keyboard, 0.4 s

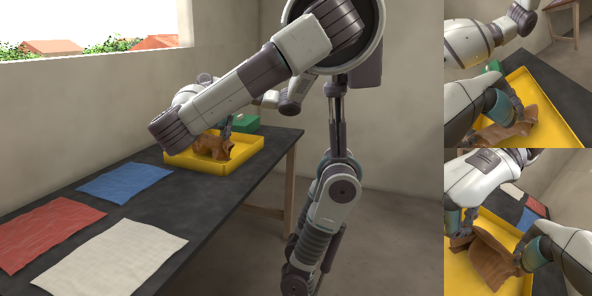R -134 441 1435, 1 100 0, -51 0 -86, 0, tips 22 50 153, 29 68 153, 6 63 154. L 3 441 1352, 1 100 0, -51 0 -86, 0, tips 21 -45 153, 29 -63 155, 6 -64 154. Base. Camera 565, -1 35 94, 100 3 0

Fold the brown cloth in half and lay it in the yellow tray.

R> a8 f15 s14 L> a7 f14 s13
